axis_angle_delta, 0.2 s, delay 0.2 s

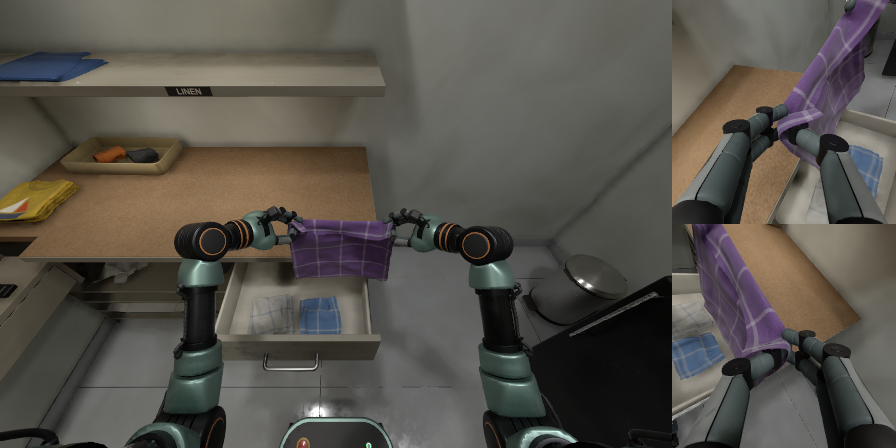R 562 -138 979, 65 57 -51, 76 -48 43, 0, tips 0 0 144, 12 6 147, -12 2 147. L 559 103 990, 64 -57 -51, -77 -48 -43, 0, tips 0 2 145, 12 -3 148, -12 -1 145. Base. Head 0 48. Camera 132 0 1465, 67 0 -74, 0 -100 0

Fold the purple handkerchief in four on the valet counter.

right position: 2.7 0.0 -0.8; rotation: 0.03 0.84 0.55 1.0; gripper: 0.0; thumb: 0.0 2.3 -1.5; index: 0.0 -2.2 -1.1; middle: 0.0 -1.9 -1.2
left position: 2.9 -0.1 -0.9; rotation: -0.03 0.80 -0.61 0.9; thumb: 0.0 -2.4 -1.6; index: 0.0 2.3 -1.4; middle: 0.0 1.7 -0.9
